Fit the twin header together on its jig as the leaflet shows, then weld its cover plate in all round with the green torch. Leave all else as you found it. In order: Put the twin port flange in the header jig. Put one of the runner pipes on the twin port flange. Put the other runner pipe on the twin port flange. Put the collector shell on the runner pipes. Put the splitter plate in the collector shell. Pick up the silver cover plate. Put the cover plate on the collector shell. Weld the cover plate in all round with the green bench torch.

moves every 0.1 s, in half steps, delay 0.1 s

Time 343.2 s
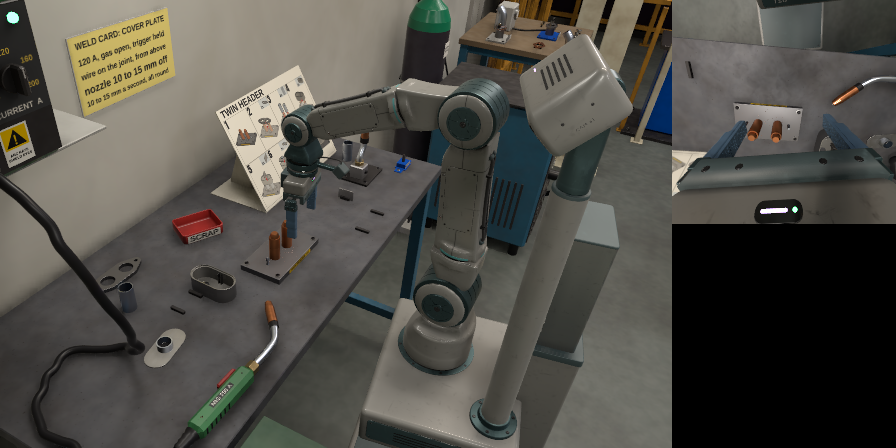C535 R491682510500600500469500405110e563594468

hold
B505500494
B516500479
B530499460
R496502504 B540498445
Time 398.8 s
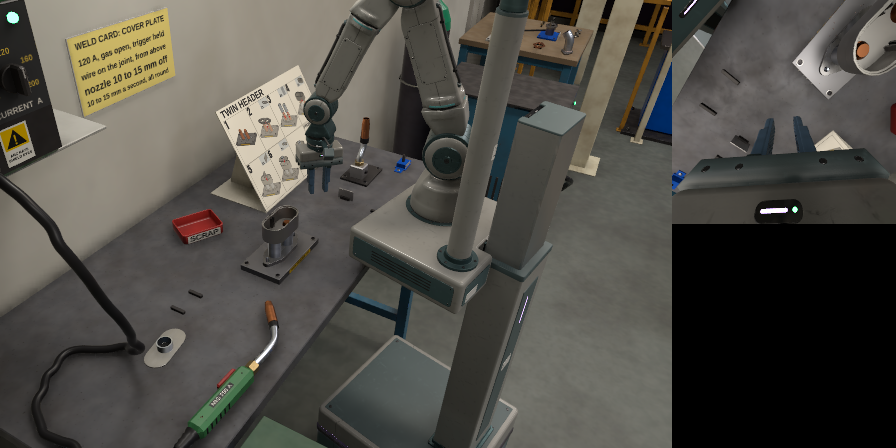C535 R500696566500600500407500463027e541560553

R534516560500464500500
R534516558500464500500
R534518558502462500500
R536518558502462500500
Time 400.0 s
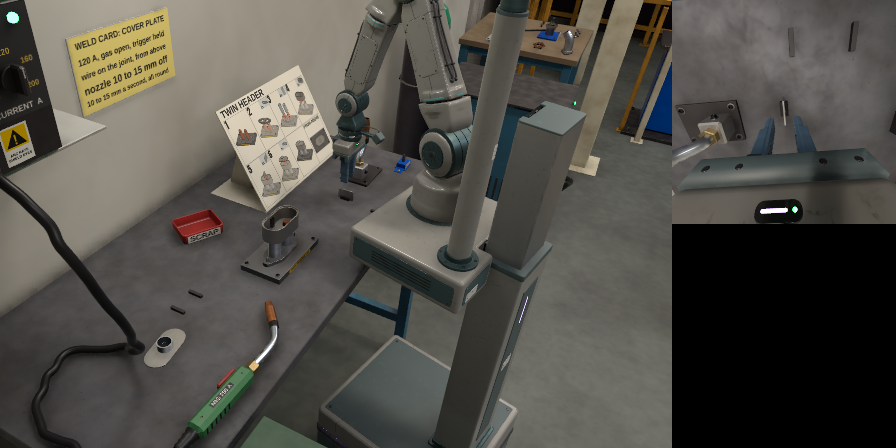C535 R519705597500600499454500411027e545565577

hold
hold
hold
R500516498
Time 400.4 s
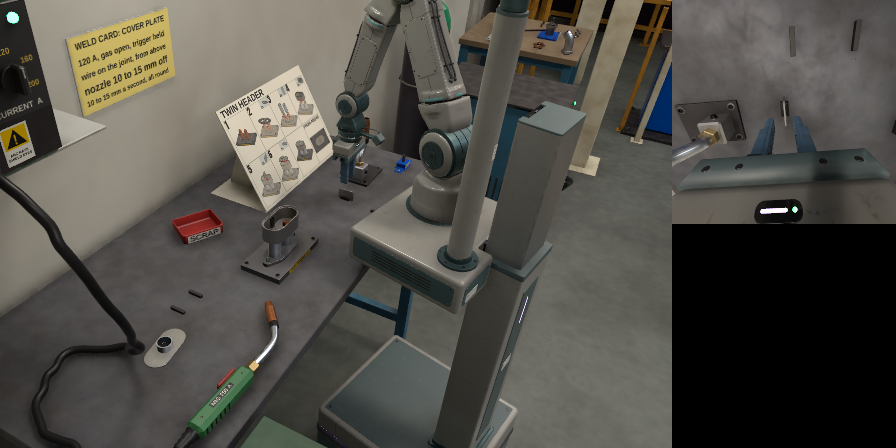C535 R519706597500600500454500411027e545565577

R500534498
R500544498
R500544500
R502536498
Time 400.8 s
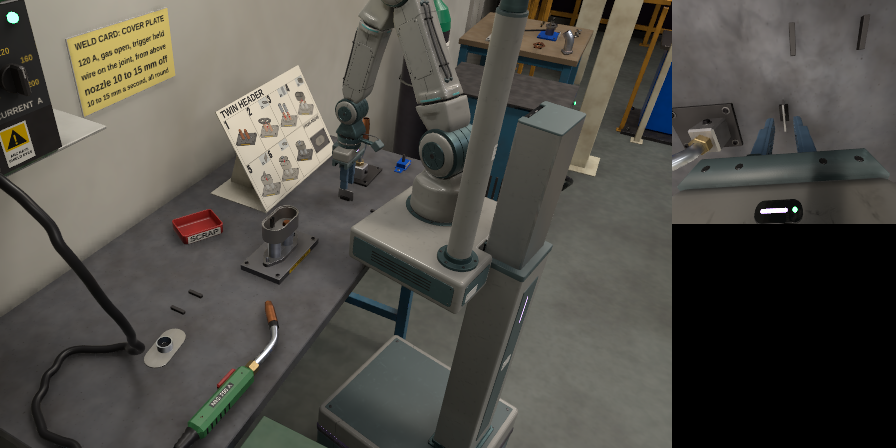C535 R519711597500600500454500411027e540568581

R500526500
R500514500
hold
hold
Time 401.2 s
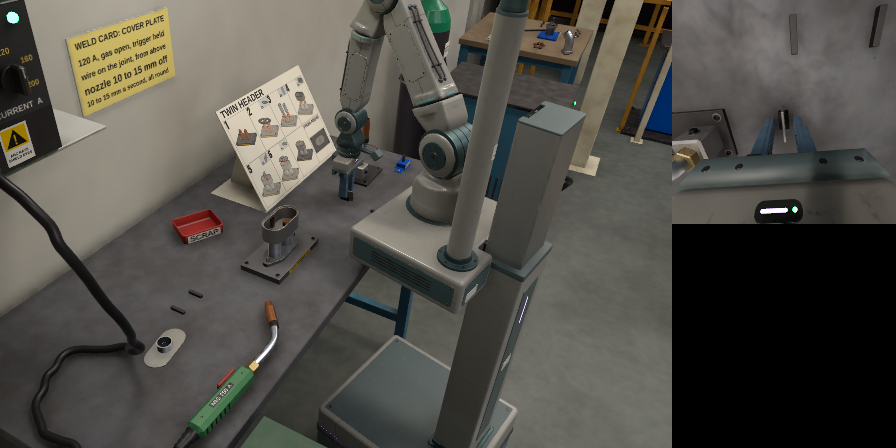C535 R519717597500600500454500411027e535573584

R500500500500500500473
R500500500
hold
hold
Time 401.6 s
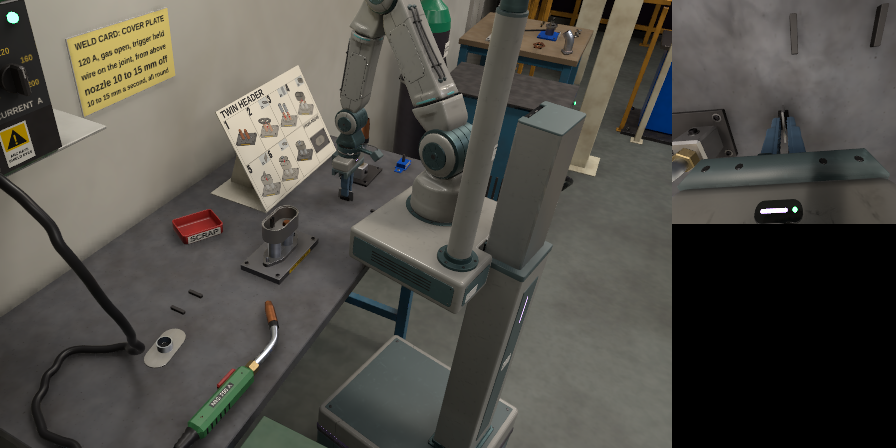C535 R519717597500600500454500411002e535573584

hold
hold
R500480498
R498458496
R493432487
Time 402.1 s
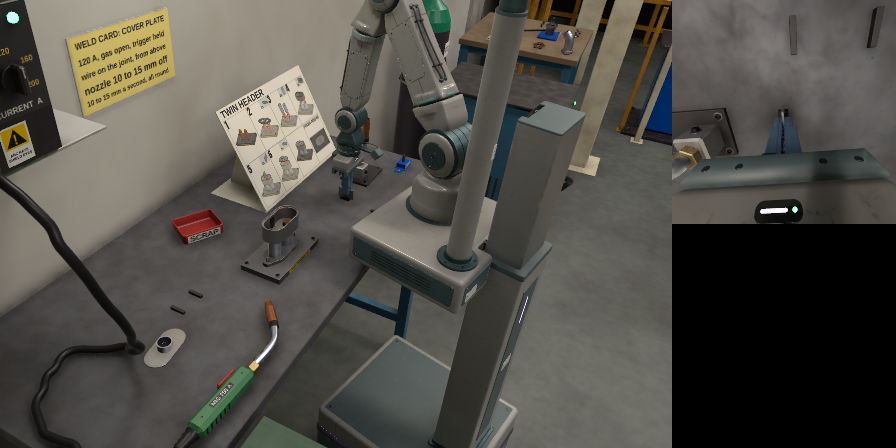C535 R519715597500600500454500411002e536572583

R485418474
R474408457
R468410444498500500500
R461418434
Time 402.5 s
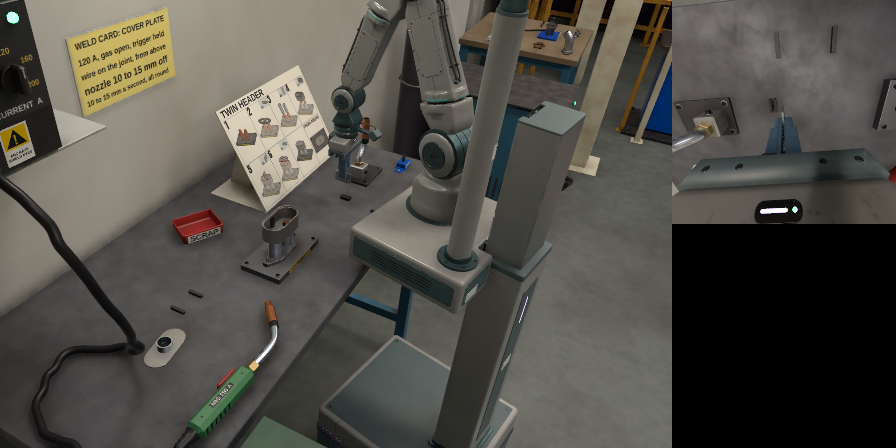C535 R515697590500600501454501411002e547562570

R455430427
R448444416
R445458410
R441474407
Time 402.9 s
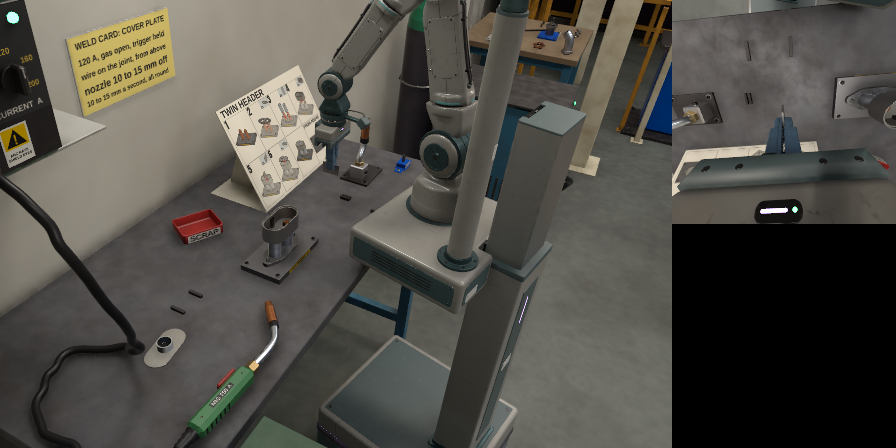C535 R505684574500600500454500411002e556556555

R441484405
R440492403
R440498401
R442502402
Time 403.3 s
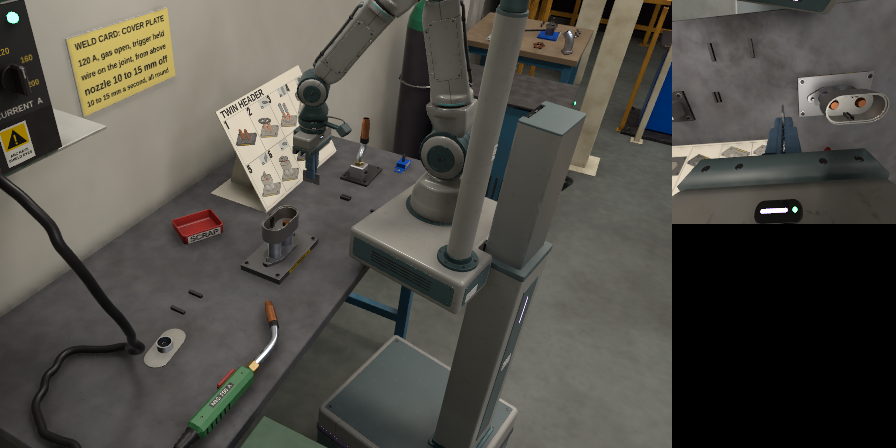C535 R493680554500600500454500411002e553556550

R442502403
R443504408
R448510416
R464518442e452518499
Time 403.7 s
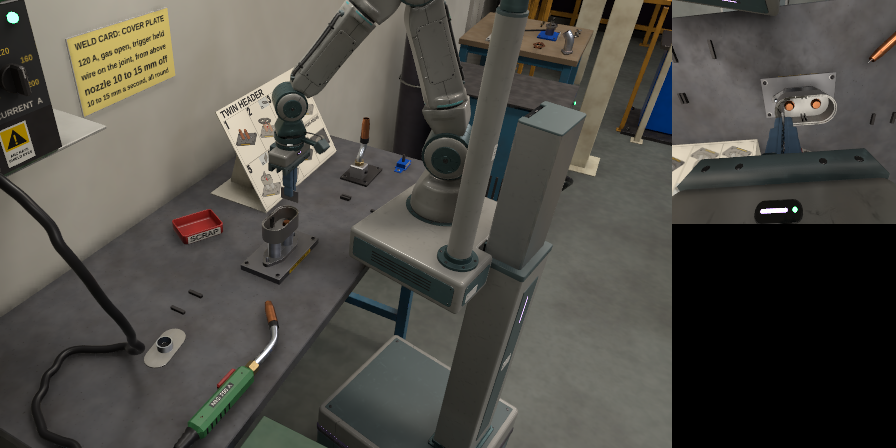C535 R481681534501600500454500411002e542559549

R483524470
R495520491
hold
R500504500
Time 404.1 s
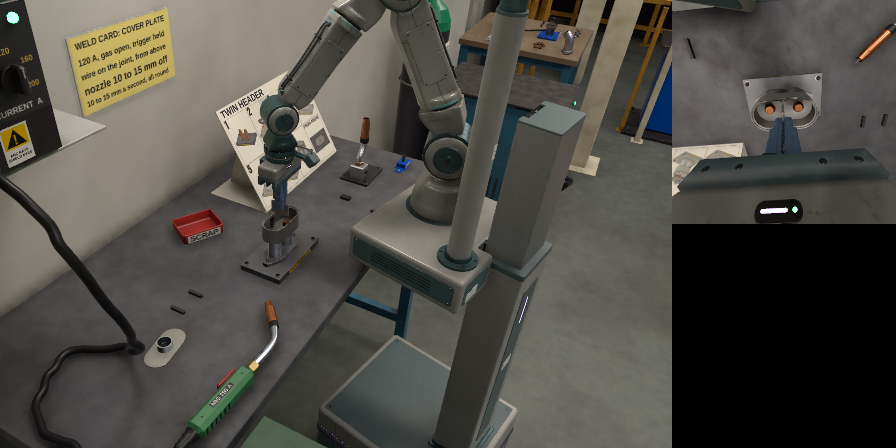C535 R477685528500600500454500411002e534562548

hold
hold
hold
hold
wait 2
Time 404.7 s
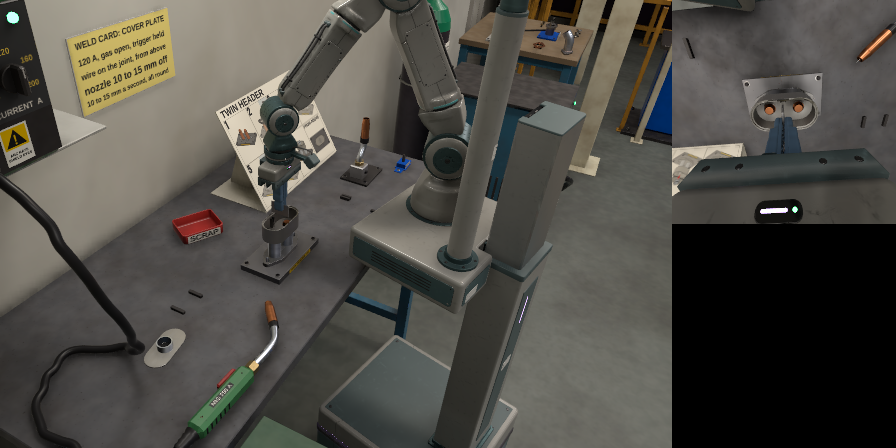C535 R477686528500600500454500411002e534562548

R502508500500502500500
R502514500
R502518500
R500518498500500502500
R500520500
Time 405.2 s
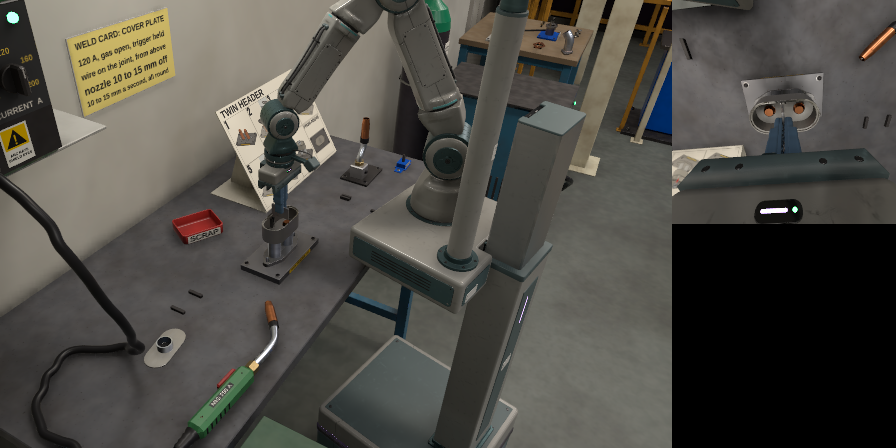C535 R478688528500600500453500412002e532563548

R500522500
R500526500
R500528500
R500526500
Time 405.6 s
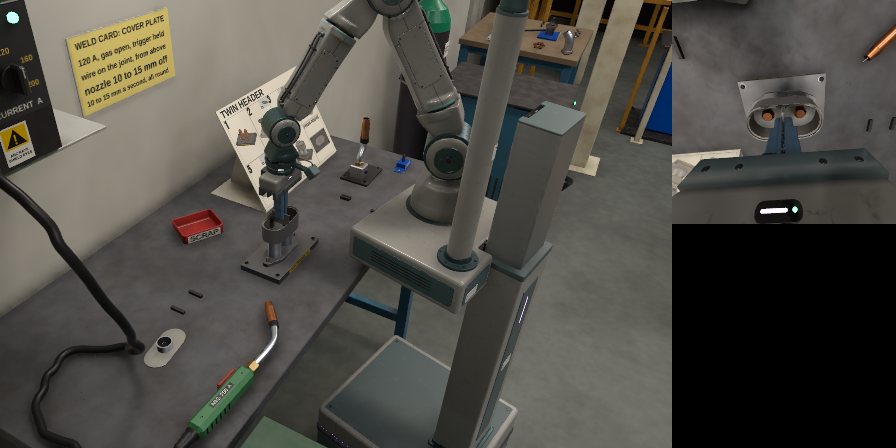C535 R478693528499600500453499412002e529565548

R500522500
R502514502
hold
hold
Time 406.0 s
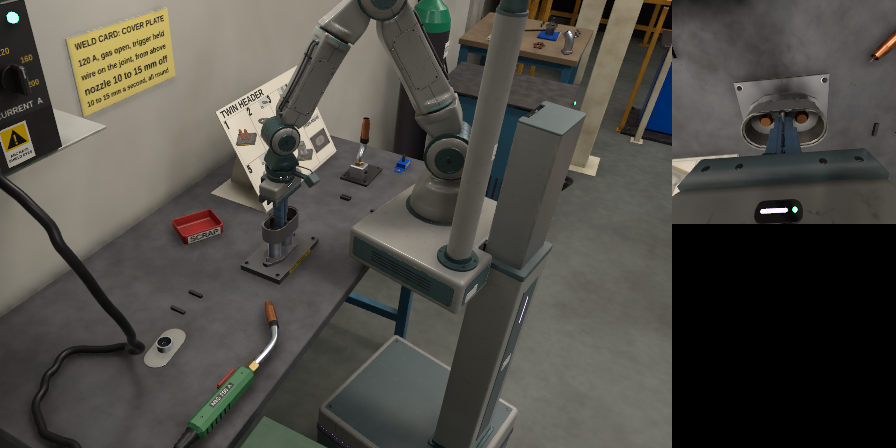C535 R478697528499600500453499412002e525567548

R500500500
hold
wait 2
R500500500500500500511
hold
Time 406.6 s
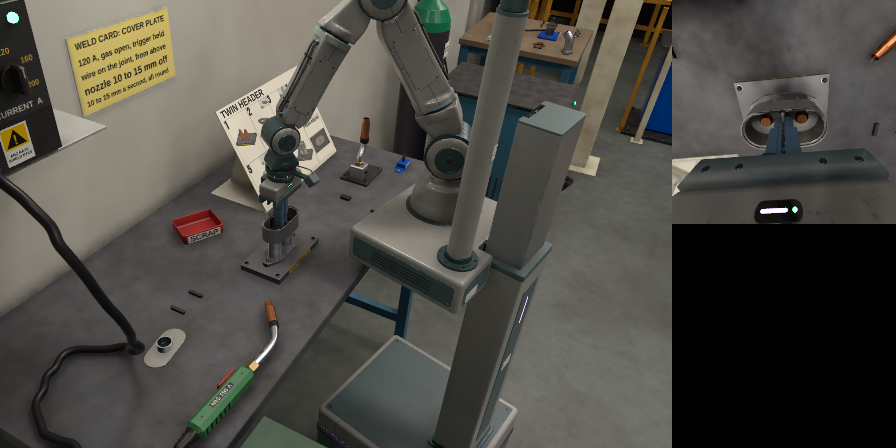C535 R478697528499600500453499412002e525567548

R500498500
R500482500
R500464498500502500500
R483458472498512500500
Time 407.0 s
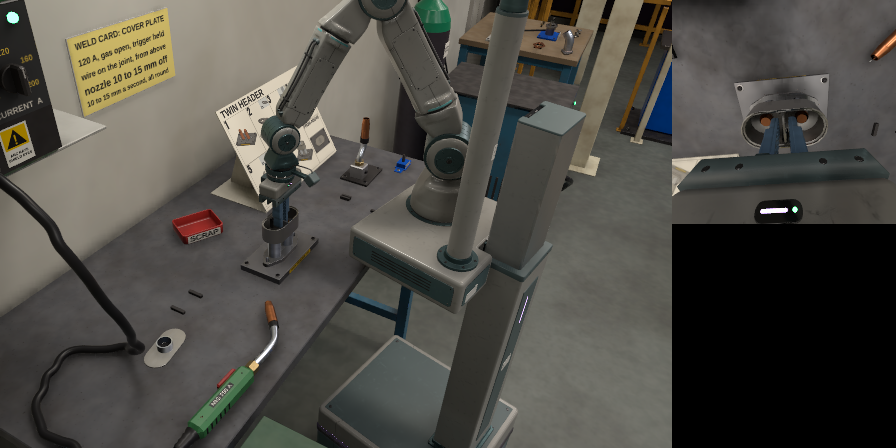C535 R477696528500600500453500412013e526566548

R460466440494524499500
R443482414494532497500
R439498407492534497500
R439512407492534497500
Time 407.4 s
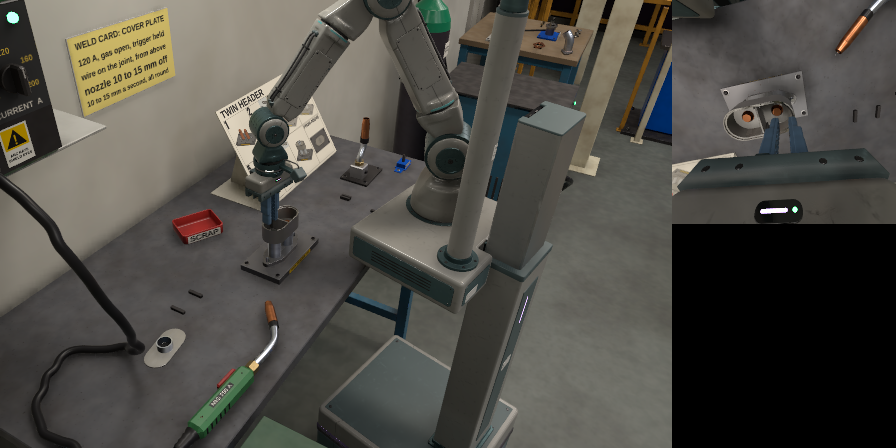C535 R470689518500600497441498419013e526566544

R441520411492534499540
R441524409494534499540
R441526409492534497538
R441526409492534497500
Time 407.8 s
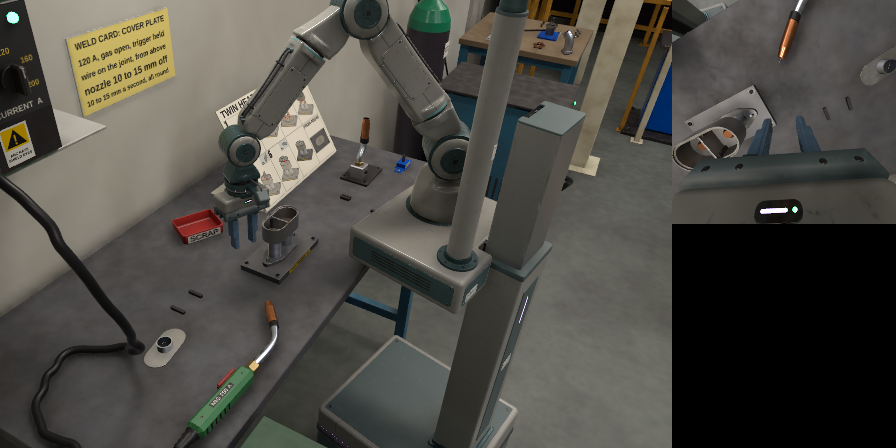C535 R458693499500600492423495437049e514574535

R441526411492534497500
R441524411492532497500
R441524411492532497500
R441526411492534495500e459568452
